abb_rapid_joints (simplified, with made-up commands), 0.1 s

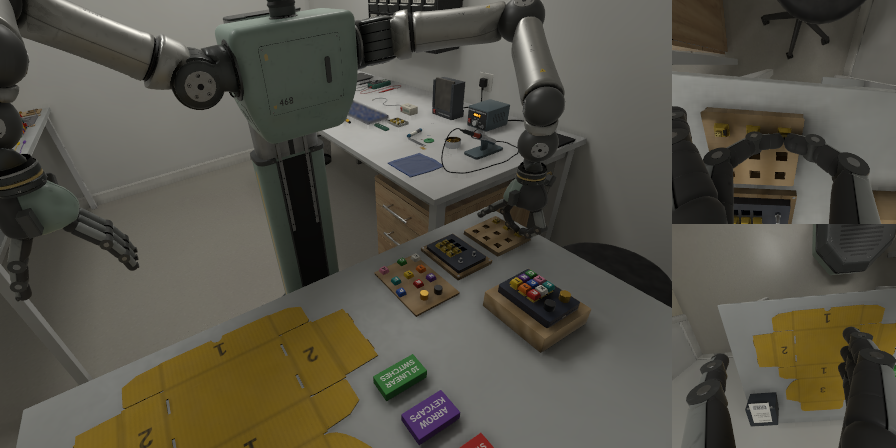R joints -7 126 -1 105 -70 32 23, 420 -525 263, 0 0 -100, 0 100 0, 126, tips 0 -75 145, 23 74 147, 0 74 147, -23 74 147. L joints 101 53 -125 98 -63 3 -45, 515 352 19, 1 0 -100, 100 2 1, 0, tips 0 10 129, 23 -102 129, 0 -8 131, -23 -102 130. Torso joints 714. Base. Camera 998 -339 603, -76 33 -56, 46 88 -10
T_ROB_R: MoveAbsJ [-7.5,125.8,-0.7,104.8,-70.4,31.7,22.6], v10, fine, tool0;
T_ROB_R: g_MoveTo 126.1;
T_ROB_R: Set_thumb [0.0,-75.3,145.1];
T_ROB_R: Set_index [23.0,73.6,146.7];
T_ROB_R: Set_middle [0.0,73.6,146.7];
T_ROB_R: Set_ring [-23.0,73.6,146.7];
T_ROB_L: MoveAbsJ [100.7,52.7,-124.5,97.8,-63.0,2.8,-45.2], v10, fine, tool0;
T_ROB_L: g_MoveTo 0.0;
T_ROB_L: Set_thumb [0.0,9.5,129.2];
T_ROB_L: Set_index [23.0,-102.1,129.4];
T_ROB_L: Set_middle [0.0,-8.1,130.8];
T_ROB_L: Set_ring [-23.0,-102.0,129.6];
Set_torso [714.2];
Set_base [0.0,0.0,0.0];

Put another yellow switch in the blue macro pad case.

T_ROB_L: Set_thumb [0.0,7.1,126.7];
T_ROB_L: Set_index [23.0,-95.8,134.7];
T_ROB_L: Set_middle [0.0,-3.1,127.2];
T_ROB_L: Set_ring [-23.0,-96.0,134.6];
